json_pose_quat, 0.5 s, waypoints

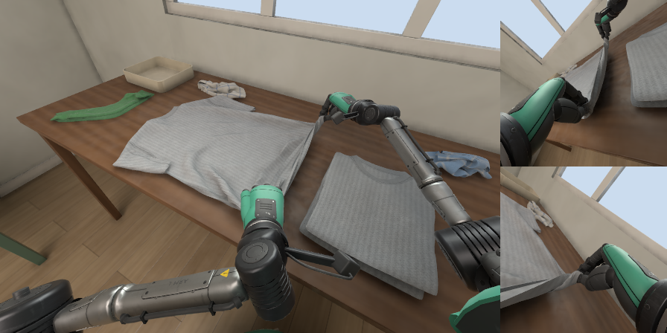R 702 -411 896, 50 4 -87, 86 5 50, 0, tips 17 38 125, 21 52 126, 5 49 126, -12 47 121, -28 49 109. L 368 -116 893, 37 -9 -93, -89 25 -38, 0, tips 15 -45 123, 22 -51 126, 4 -48 125, -13 -47 122, -28 -49 110. Base. Head -12 38. Camera 145 -18 1282, 68 -16 -72, -21 -98 3
{"right": {"position": [0.702, -0.411, 0.896], "rotation": [0.176, 0.661, 0.705, 0.190], "gripper": 0.000, "thumb": [0.017, 0.038, 0.125], "index": [0.021, 0.052, 0.126], "middle": [0.005, 0.049, 0.126], "ring": [-0.012, 0.047, 0.121], "little": [-0.028, 0.049, 0.109]}, "left": {"position": [0.368, -0.116, 0.893], "rotation": [0.120, -0.591, 0.783, -0.151], "gripper": 0.000, "thumb": [0.015, -0.045, 0.123], "index": [0.022, -0.051, 0.126], "middle": [0.004, -0.048, 0.125], "ring": [-0.013, -0.047, 0.122], "little": [-0.028, -0.049, 0.110]}, "base": [0.000, 0.000, 0.000], "head": [-0.210, 0.664]}

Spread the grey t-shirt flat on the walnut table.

{"right": {"position": [0.694, -0.420, 0.885], "rotation": [0.155, 0.666, 0.711, 0.165], "thumb": [0.022, 0.082, 0.098], "index": [0.018, 0.024, 0.112], "middle": [0.005, 0.036, 0.118]}, "left": {"position": [0.359, -0.125, 0.882], "rotation": [0.122, -0.613, 0.767, -0.144], "thumb": [0.021, -0.082, 0.099], "index": [0.018, -0.025, 0.112], "middle": [0.005, -0.036, 0.119]}}
